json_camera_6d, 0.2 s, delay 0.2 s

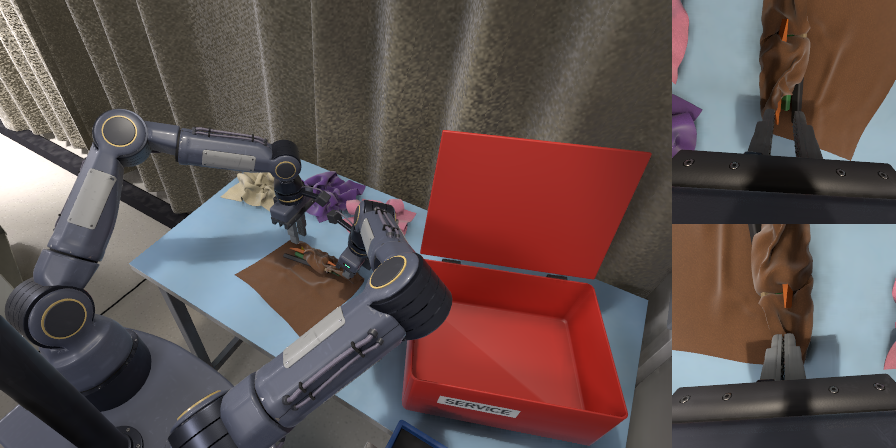R 31 117 1043, -21 57 79, 54 -61 59, 1. L -93 27 1063, 7 73 68, -53 61 -59, 21. Base. Camera 868, 0 -70 -72
{"right": {"position": [0.031, 0.117, 1.043], "rotation": [-0.816, -0.551, 0.177, 0.537, -0.607, 0.585], "gripper": 0.001}, "left": {"position": [-0.093, 0.027, 1.063], "rotation": [0.844, 0.318, -0.433, -0.532, 0.606, -0.592], "gripper": 0.021}, "base": [0.000, 0.000, 0.000]}

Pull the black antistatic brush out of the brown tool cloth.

{"right": {"position": [0.031, 0.117, 1.043], "rotation": [-0.815, -0.551, 0.178, 0.538, -0.607, 0.585], "gripper": 0.000}, "left": {"position": [-0.101, 0.034, 1.068], "rotation": [0.848, 0.315, -0.426, -0.524, 0.614, -0.590], "gripper": 0.021}, "base": [0.000, 0.000, 0.000]}
